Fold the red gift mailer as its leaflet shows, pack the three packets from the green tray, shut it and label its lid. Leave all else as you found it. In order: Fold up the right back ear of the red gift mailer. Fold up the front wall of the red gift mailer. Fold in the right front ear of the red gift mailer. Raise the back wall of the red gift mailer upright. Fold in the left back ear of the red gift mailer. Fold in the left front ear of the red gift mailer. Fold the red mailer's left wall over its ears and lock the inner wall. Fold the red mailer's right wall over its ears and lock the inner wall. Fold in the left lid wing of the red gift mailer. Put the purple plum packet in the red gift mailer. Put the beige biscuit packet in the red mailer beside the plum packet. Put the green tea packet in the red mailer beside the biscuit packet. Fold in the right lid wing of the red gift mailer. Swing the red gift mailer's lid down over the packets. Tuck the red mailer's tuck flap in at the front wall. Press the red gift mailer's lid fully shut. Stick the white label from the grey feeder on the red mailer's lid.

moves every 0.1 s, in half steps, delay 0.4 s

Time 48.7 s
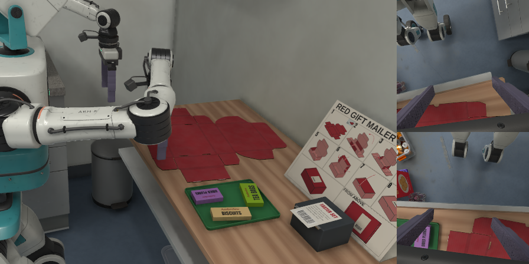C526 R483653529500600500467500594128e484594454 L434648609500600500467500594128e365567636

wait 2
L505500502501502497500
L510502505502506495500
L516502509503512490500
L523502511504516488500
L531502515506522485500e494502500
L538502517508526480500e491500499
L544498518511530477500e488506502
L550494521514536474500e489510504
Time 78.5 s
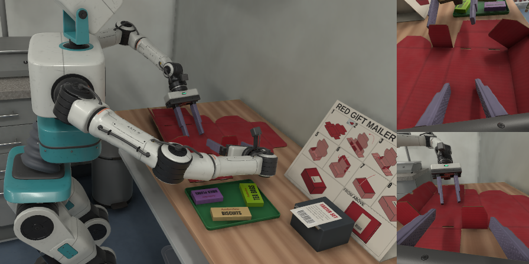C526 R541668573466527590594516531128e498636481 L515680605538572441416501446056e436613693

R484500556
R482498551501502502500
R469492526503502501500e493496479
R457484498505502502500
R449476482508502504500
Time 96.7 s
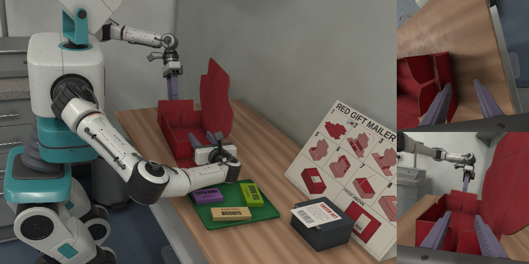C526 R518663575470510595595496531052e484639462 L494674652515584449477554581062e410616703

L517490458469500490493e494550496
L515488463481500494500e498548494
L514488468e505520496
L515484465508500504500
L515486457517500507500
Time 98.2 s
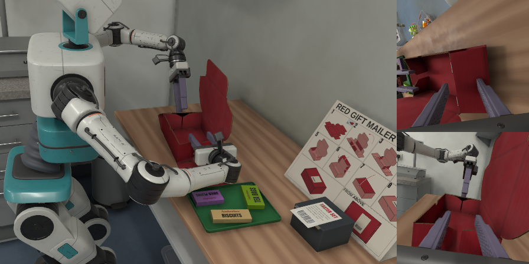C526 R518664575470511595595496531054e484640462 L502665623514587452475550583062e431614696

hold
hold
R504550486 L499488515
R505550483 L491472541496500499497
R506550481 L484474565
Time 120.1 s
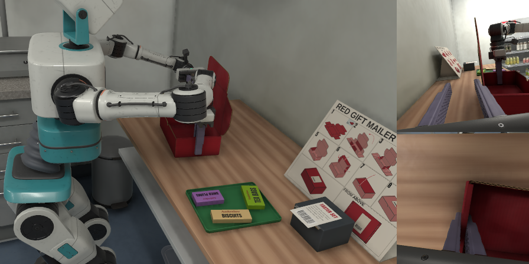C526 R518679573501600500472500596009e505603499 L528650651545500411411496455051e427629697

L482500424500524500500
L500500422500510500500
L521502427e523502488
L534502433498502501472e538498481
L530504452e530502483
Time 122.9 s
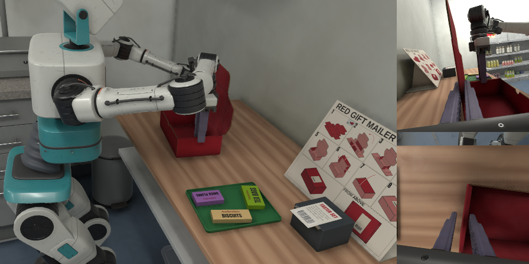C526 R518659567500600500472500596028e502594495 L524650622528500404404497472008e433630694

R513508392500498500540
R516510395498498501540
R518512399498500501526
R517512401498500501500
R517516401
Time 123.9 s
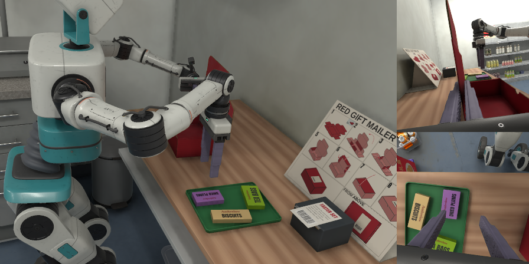C526 R525662513500600500471500596074e479605453 L524650622528500404404497472008e433629694

hold
hold
hold
hold
R498498501
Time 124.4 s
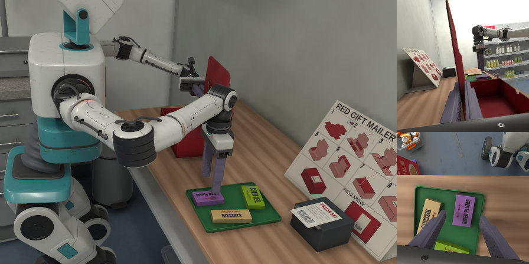C526 R526667508500600500471500596074e477607451 L524650622528500404404497472008e433630694

hold
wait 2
R501530502500500500497e500502500
R501558502e500504500
R500560500e499510498
R500544500500500500497
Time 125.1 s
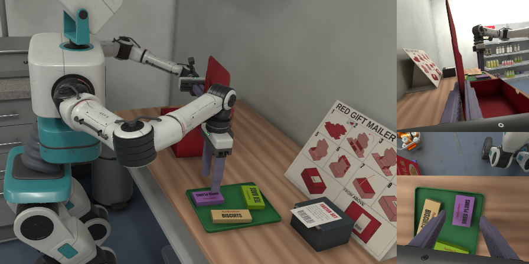C526 R525667508500600500471500596074e477607451 L524650622528500404404497472008e433630694

R498530501
R501518502502500499497
R500508500
R500502500500500500497
hold
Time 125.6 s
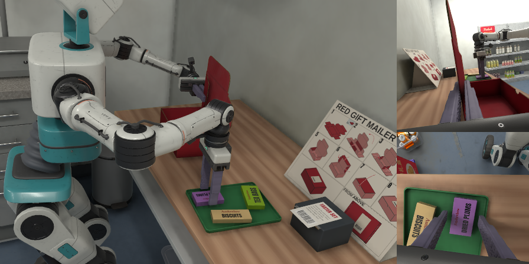C526 R525679508500600499471501596068e477609451 L524650622528500404404497472008e433629694

R500500500500500500497
hold
R500500500500500500497
hold
R501500502500500500497
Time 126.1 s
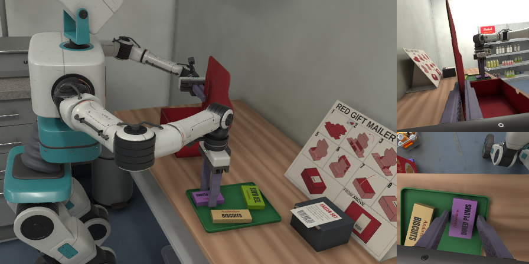C526 R525680508500600500471500596059e477610451 L524650622528500404404497472008e433629694

hold
R500500500500500500497
hold
R500500500500500500497
hold
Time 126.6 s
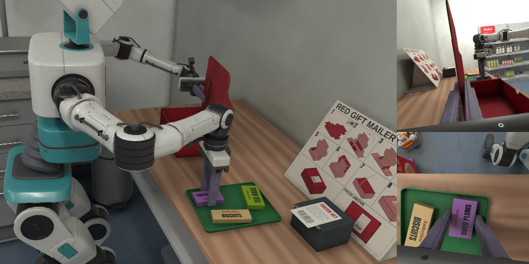C526 R525680508500600500471500596053e477610451 L524650622528500404404497472008e433629694

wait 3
R500456500
R499414504
R498400524
R491412548
R487440579e541460545
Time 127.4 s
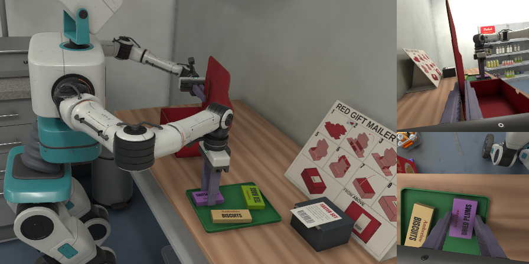C526 R525680508500600500471500596049e477609451 L524650622528500404404497472008e433629694

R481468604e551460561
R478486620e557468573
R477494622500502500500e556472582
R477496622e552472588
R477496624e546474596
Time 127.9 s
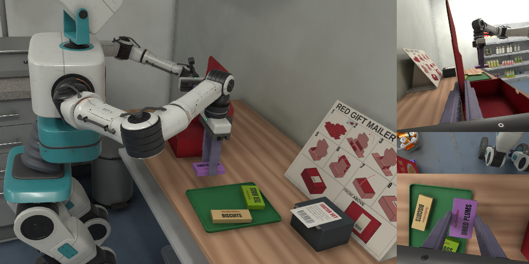C526 R523658521501600500471500596049e485600460 L524650622528500404404497472008e433630694

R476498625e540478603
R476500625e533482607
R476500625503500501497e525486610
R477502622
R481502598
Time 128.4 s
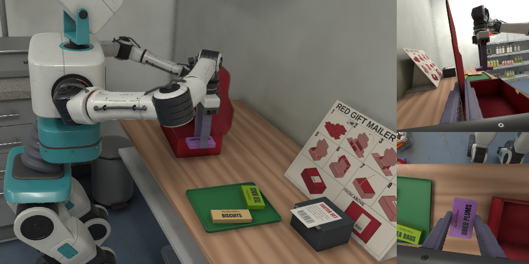C526 R517656555500600499472501596047e499593486 L524650622528500404404497472008e433630694

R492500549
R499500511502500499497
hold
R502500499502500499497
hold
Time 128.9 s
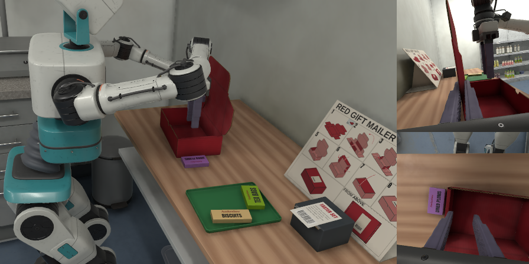C526 R510656584500600499472501596044e503590510 L524650622528500404404497472008e433630694

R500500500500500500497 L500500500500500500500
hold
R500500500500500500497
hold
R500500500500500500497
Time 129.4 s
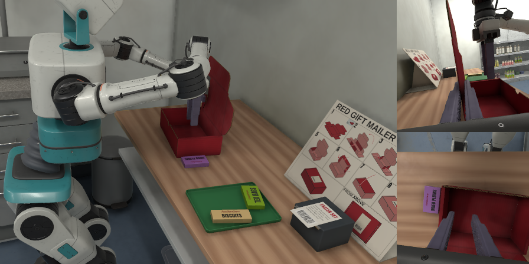C526 R511656585500600500472500596035e503591510 L524650622528500404404497472008e433630694

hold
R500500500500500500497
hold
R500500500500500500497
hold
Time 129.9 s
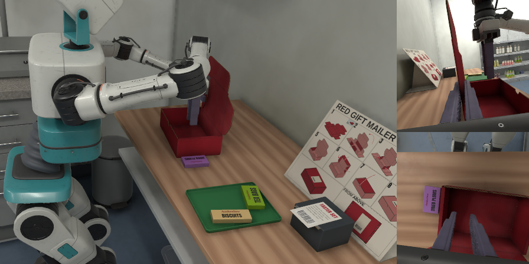C526 R511656585500600500472500596029e503591510 L524650622528500404404497472008e433630694

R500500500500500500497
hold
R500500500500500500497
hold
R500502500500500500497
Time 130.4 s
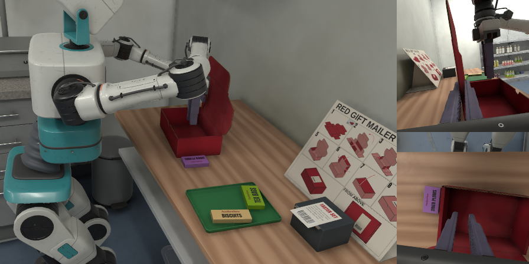C526 R511656584500600500472500596020e503591510 L524650622528500404404497472008e433630694

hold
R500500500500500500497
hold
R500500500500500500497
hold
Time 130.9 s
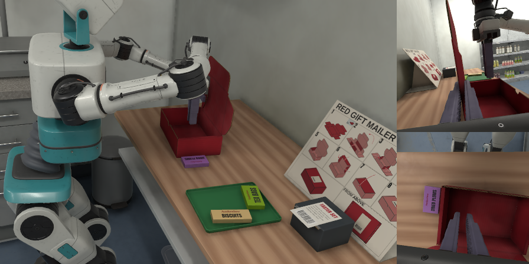C526 R510656585500600500472500596014e503591510 L524650622528500404404497472008e433630694

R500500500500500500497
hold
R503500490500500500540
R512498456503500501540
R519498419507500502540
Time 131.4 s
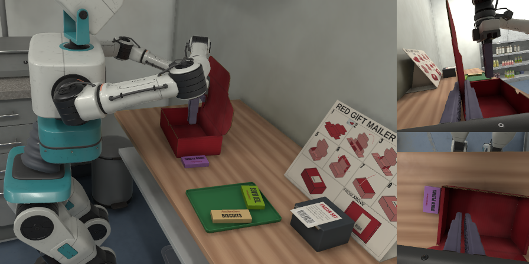C526 R511656585500600500472500596000e503591510 L524650622528500404404497472008e433630694

R521498402508498504540
R520504404508498504539
R517526422507500502500e479526416
R512550443505500502500e483528438
R505556473503498503500
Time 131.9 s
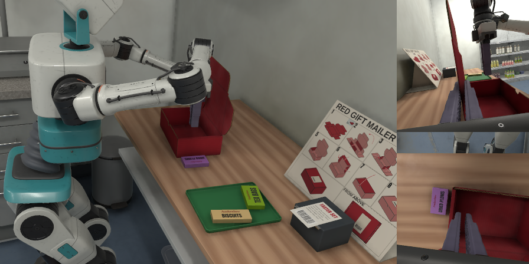C526 R513656573499600504472496596032e501593493 L524650622528500404404497472008e433630694

R499548498503498501500
R498526505
R499508503
hold
hold
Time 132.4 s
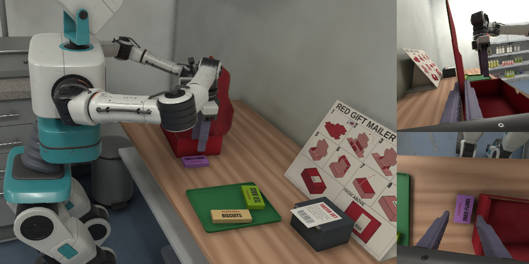C526 R517666557497599509471490595060e498601479 L524650622528500404404497472008e433630694

R499528504500502500500
R497556510
R496560508502502499500
R499548503500502500497
R501530497495500498500
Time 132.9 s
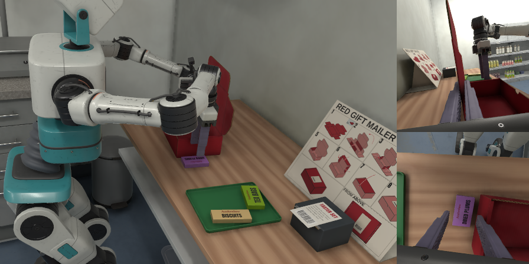C526 R516672559497600509471490595060e499602479 L524650622528500404404497472008e433630694

R501514497490500497500
R502504495488500496497
R502500495488500496500
R501500496492500496497
hold
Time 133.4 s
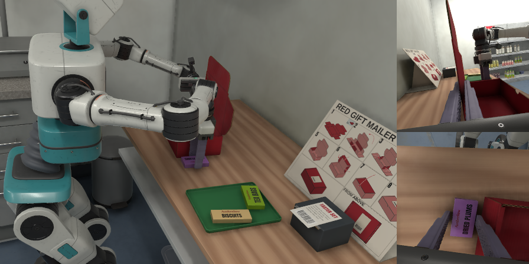C526 R516681559498600505472495596054e500606482 L524650622528500404404497472008e433630694

R502500499500500500497
hold
R500500500500500500497
hold
hold
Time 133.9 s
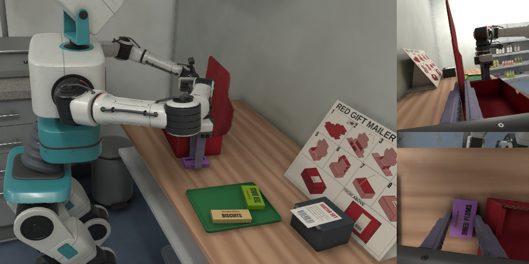C526 R516681558500600501472500596049e501605485 L524650622528500404404497472008e433630694

hold
hold
hold
R498500501
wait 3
R501460496e494476496
R503418490e489458493
R503398490
R501404497
R497414522
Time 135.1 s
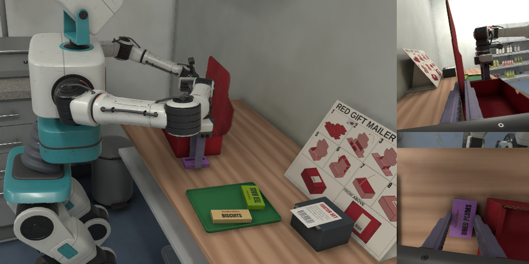C526 R516678558500600500472500596049e501603484 L524650622528500404404497472008e433630694

R489432553
R483464584
R480492606498498501500e516476600
R478506613
R478506613
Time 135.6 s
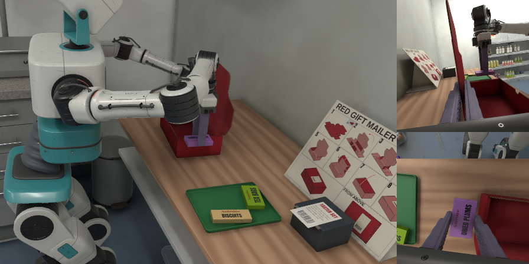C526 R516655560501600501472499596049e500593488 L524650622528500404404497472008e433630694

R477508610
R478506607
R480506602
R482512595
R485532584
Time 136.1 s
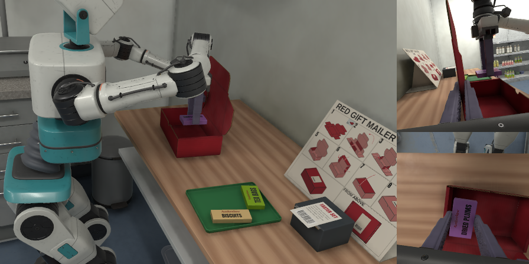C526 R510654589500600499471501596049e502590517 L524650622528500404404497472008e433630694

R489554567
R499576539e497534533
R503588514e506538511
R505576502e508534499
R503556501
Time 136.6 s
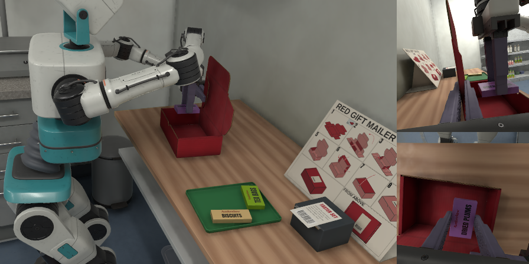C526 R505659614500600499471501596049e498594541 L524650622528500404404497472008e433630694

R502538499
R500526500
R500514500
R500504500
hold
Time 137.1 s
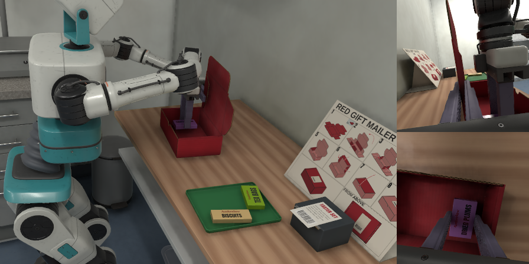C526 R505678618500600500471500596049e499603543 L524650622528500404404497472008e433630694

hold
R500500500500500500509
hold
hold
hold
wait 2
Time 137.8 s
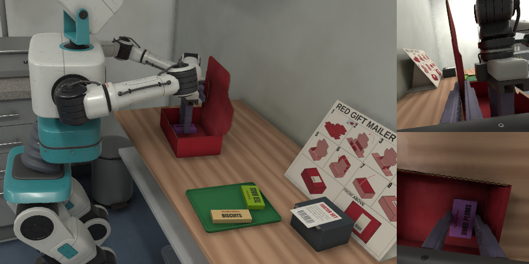C526 R505680618500600500471500596049e499603543 L524650622528500404404497472008e433630694

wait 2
R500476500
R502434499
R504406488
R505404471
R510424444
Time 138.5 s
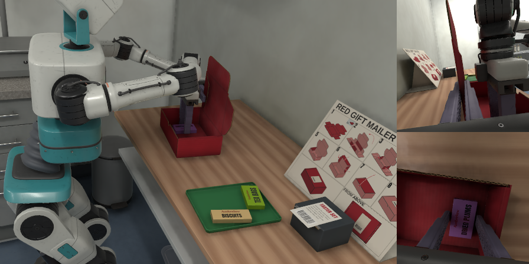C526 R505676618500600500471500596058e499603543 L524650622528500404404497472008e433630694

R519454413
R526480392
R527494383501502502500e515490385
R526500379499504503500
R527500376498506501500
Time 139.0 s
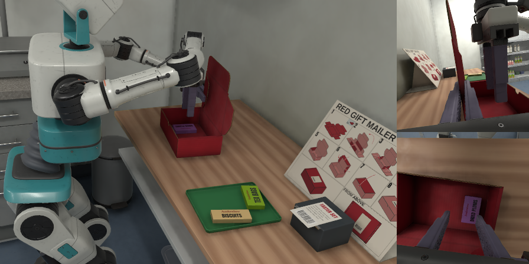C526 R509657603501600501471500596058e501592531 L524650622528500404404497472008e433630694

R528502378498506501503
R528502378498506501500
R528502380498506501505
R530502379498506501500e468512401
R533504381498506501500e462512409
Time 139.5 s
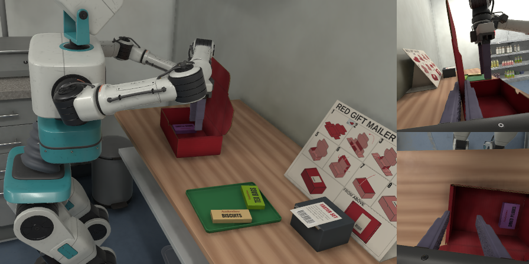C526 R515657573500600501474499597058e502592498 L524650622528500404404497472008e433630694

R535504382498506501500e460518416
R538506383498504501503e459522425
R539508385498504501500
R537506392498506501500
R534506397497506499500
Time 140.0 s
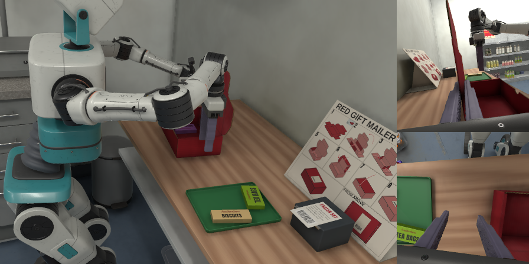C526 R524657541500600501480499598063e493597471 L524650622528500404404497472008e433630694

R533506400497506499500
R534506402
R534510403500504500500
R532516404e475508477
R526524421
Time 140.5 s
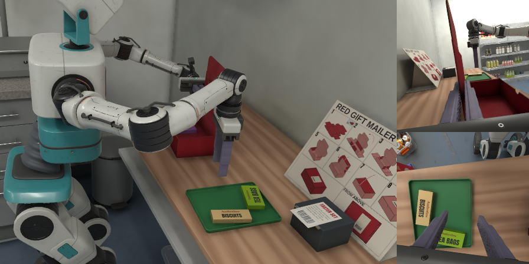C526 R533659511500600501485499599066e482603457 L524650622528500404404497472008e433630694

R517532452
R509532476
hold
hold
R501500502
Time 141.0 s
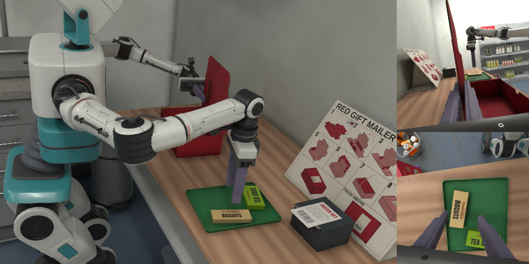C526 R541665489500600501486499599066e477606451 L524650622528500404404497472008e433630694

hold
R498516501500502500497
R499544503
R499558503
R499552503500500500497
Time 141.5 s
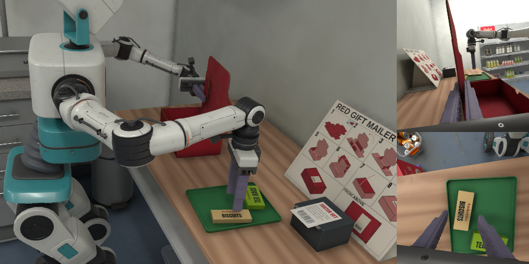C526 R541667488500600501486499599066e476607451 L524650622528500404404497472008e433630694

R500538500
R500524500500500500497
R500512500
R500504500500500500497
hold
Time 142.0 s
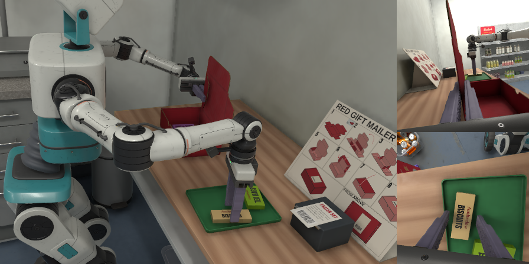C526 R541679489500600500487500599060e476610450 L524650622528500404404497472008e433630694

R500504500500498500497
hold
R500504500502500499497
hold
R498504501501500502497
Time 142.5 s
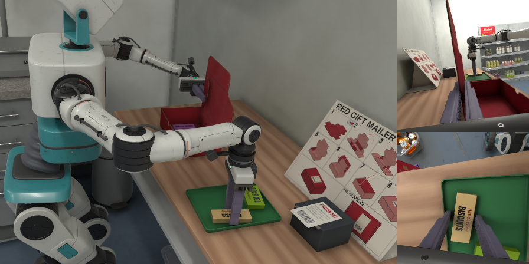C526 R541680489500600500487500599051e476610450 L524650622528500404404497472008e433630694

R498504501501500502500
R498504501501500502497
hold
R498504501503500501497
hold
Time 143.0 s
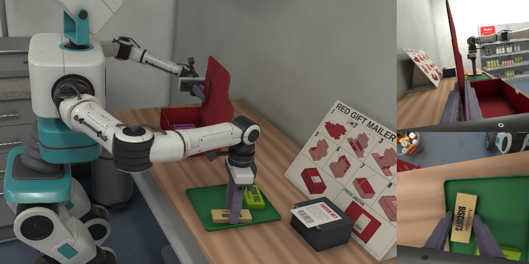C526 R541680489500600499487501599045e476610450 L524650622528500404404497472008e433630694

hold
R498504501501500502497
hold
hold
R499458503
R496412508
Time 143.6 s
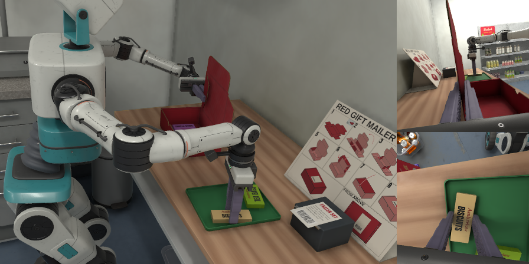C526 R541680488501600500487500599041e476610450 L524650622528500404404497472008e433630694

R490396527502498499500
R480410553500496500500e514466516
R472442584500496500500
R463472608500494500500
R456490619501492502500
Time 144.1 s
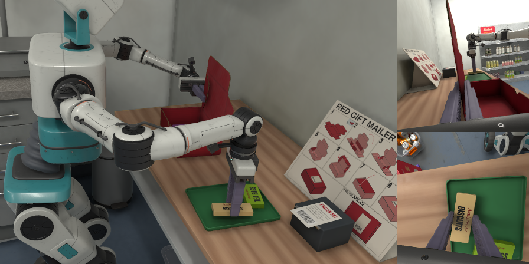C526 R540665491500600500486500599040e477607451 L524650622528500404404497472008e433630694

R456496623501492502500
R457496625501492502500e546474558
R457496625500494500500e544468565
R457496625502494499500
R458498624503492501500
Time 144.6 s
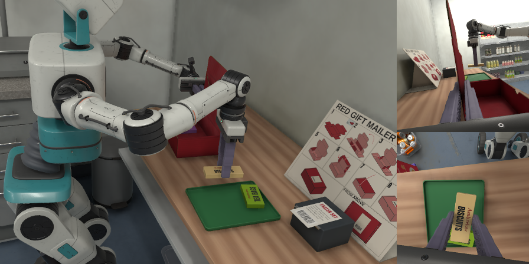C526 R530657519500600500481500598040e485601460 L524650622528500404404497472008e433630694

R463498625503492501500
R466498628503492501500e536476604
R472500626502494499500
R476500625502496499500
R478500620
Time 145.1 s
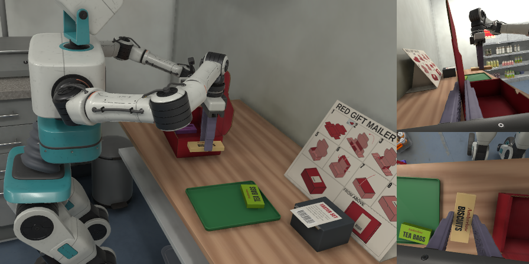C526 R520656550500600499475501597040e498594482 L524650622528500404404497472008e433630694

R480502613
R482516606
R486536594e497512590
R493566566e500526566
R500588536e505540534
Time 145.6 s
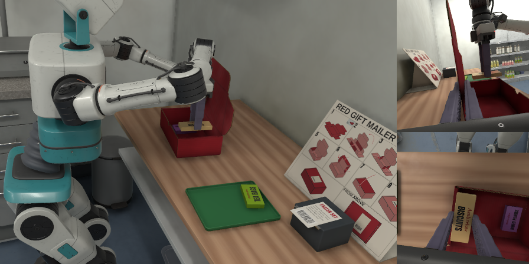C526 R512656587500600500471500596040e503591512 L524650622528500404404497472008e433630694

R505584513
R504562505
R503542501
R501528497
R501514497
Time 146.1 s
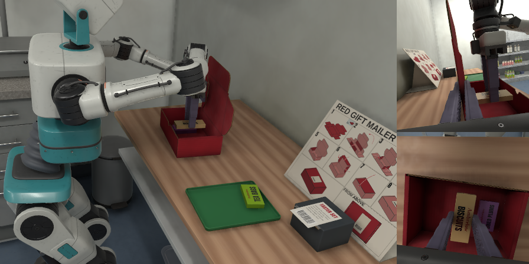C526 R510672602500600500471500596040e504599528 L524650622528500404404497472008e433630694

hold
R500500500
hold
R500500500500500500509
hold
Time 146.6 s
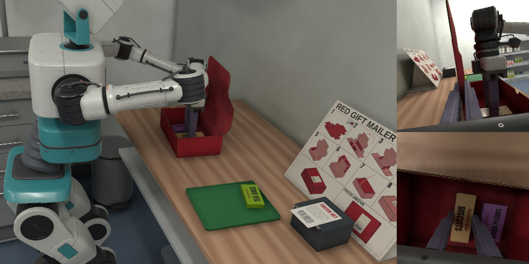C526 R510680602500600500471500596040e504602528 L524650622528500404404497472008e433630694

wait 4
R500494500
R500458500
R501418497
R504404482
R508412461
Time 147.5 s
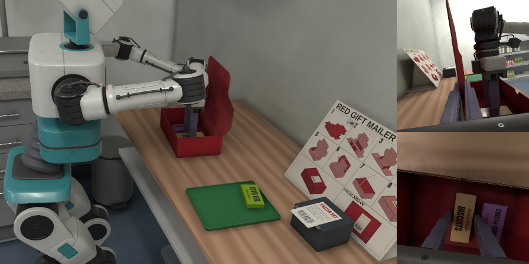C526 R510680602500600500471500596049e504602528 L524650622528500404404497472008e433630694

R514438430500508500500
R519466402498518501500e500478407
R522486387498542501500e495484394
R522496380498562501508e489494389
R524500380499572503500e481498390
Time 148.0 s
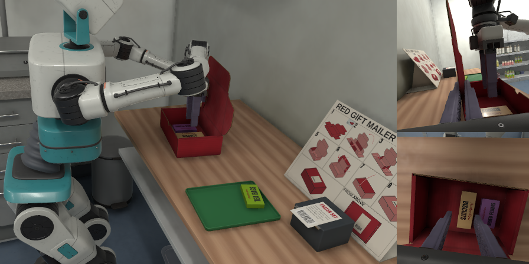C526 R511660596500600501471499596049e503592518 L524650622528500404404497472008e433630694

R529502382501574502516
R541504386498574501500
R553504391498572501509
R566504403498570501500
R574506413498570501500
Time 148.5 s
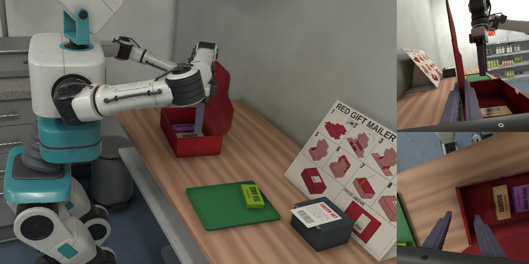C526 R518657565500600501521499598065e499591488 L524650622528500404404497472008e433630694

R576508421498566501500e487504475
R575508423497562499500
R574506428499562498500
R573510428499560498500
R573516428499550498500
